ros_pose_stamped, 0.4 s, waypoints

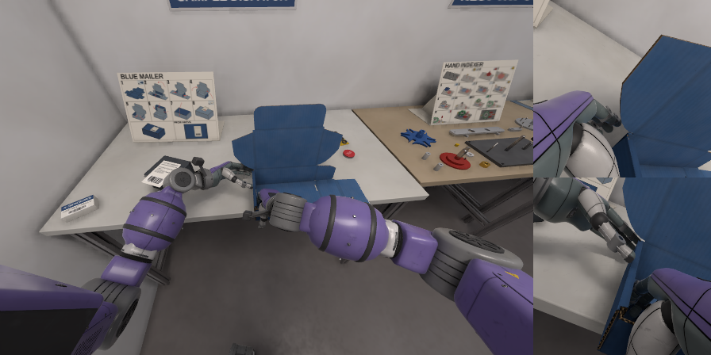R 429 99 879, -2 24 -97, 97 24 3, 74, tips 15 4 124, 23 93 125, 4 93 125, -11 91 122. L 528 160 934, 15 -92 -37, -94 -25 23, 96, tips 18 9 123, 21 -106 124, 4 -107 125, -13 -106 122. Base. Head 12 47. Camera 130 16 1381, 67 14 -73, 21 -98 0
right_pose: {position: {x: 0.4294, y: 0.0986, z: 0.8788}, orientation: {x: -0.611, y: -0.783, z: -0.086, w: 0.082}}
right_gripper: {position: 0.0740}
right_thumb: {thumb_x: 0.0150, thumb_y: 0.0041, thumb_z: 0.1244}
right_index: {index_x: 0.0228, index_y: 0.0934, index_z: 0.1250}
right_middle: {middle_x: 0.0040, middle_y: 0.0927, middle_z: 0.1252}
right_ring: {ring_x: -0.0113, ring_y: 0.0906, ring_z: 0.1218}
left_pose: {position: {x: 0.5282, y: 0.1603, z: 0.9345}, orientation: {x: 0.692, y: -0.453, z: 0.380, w: 0.414}}
left_gripper: {position: 0.0960}
left_thumb: {thumb_x: 0.0181, thumb_y: 0.0087, thumb_z: 0.1228}
left_index: {index_x: 0.0208, index_y: -0.1055, index_z: 0.1243}
left_middle: {middle_x: 0.0043, middle_y: -0.1066, middle_z: 0.1254}
left_ring: {ring_x: -0.0127, ring_y: -0.1065, ring_z: 0.1219}
base: {forward: 0.0000, left: 0.0000, turn_left: 0.000}
head: {pan: 0.211, tilt: 0.822}

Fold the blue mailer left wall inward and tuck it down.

right_pose: {position: {x: 0.4255, y: 0.0993, z: 0.8647}, orientation: {x: -0.608, y: -0.784, z: -0.069, w: 0.102}}
right_gripper: {position: 0.0754}
right_thumb: {thumb_x: 0.0151, thumb_y: 0.0044, thumb_z: 0.1249}
right_index: {index_x: 0.0285, index_y: 0.0943, index_z: 0.1252}
right_middle: {middle_x: -0.0010, middle_y: 0.0935, middle_z: 0.1278}
right_ring: {ring_x: -0.0132, ring_y: 0.0866, ring_z: 0.1218}
left_pose: {position: {x: 0.5462, y: 0.1494, z: 0.9394}, orientation: {x: 0.727, y: -0.439, z: 0.345, w: 0.400}}
left_thumb: {thumb_x: 0.0154, thumb_y: 0.0116, thumb_z: 0.1235}
left_index: {index_x: 0.0211, index_y: -0.1050, index_z: 0.1242}
left_middle: {middle_x: 0.0043, middle_y: -0.1063, middle_z: 0.1257}
left_ring: {ring_x: -0.0128, ring_y: -0.1062, ring_z: 0.1218}
base: {forward: -0.0002, left: 0.0000, turn_left: 0.000}
